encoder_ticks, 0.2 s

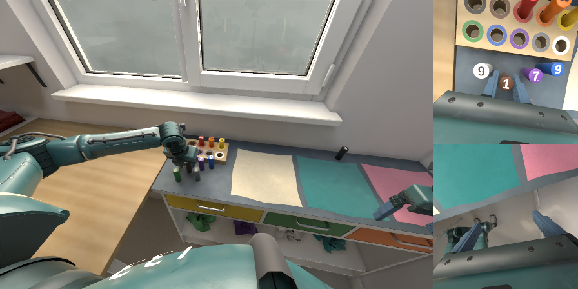R joints 31 72 -30 106 76 -96 25, 400 -413 878, 0 0 -100, 0 -100 0, 110. L joints 62 55 -78 111 56 -75 57, 480 238 827, 33 0 -94, 0 -100 0, 29. Torso joints 364. Base. Head 15 42. Camera 110 22 1299, 72 19 -67, 26 -97 0
2405,2865,1702,3255,2909,951,2329,110,2758,2673,1161,3308,2680,1199,2702,29,364,0,0,2048,2219,2525

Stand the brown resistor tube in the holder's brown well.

2405,2865,1702,3255,2909,951,2329,110,2758,2673,1161,3306,2680,1200,2701,25,364,0,0,2048,2219,2525
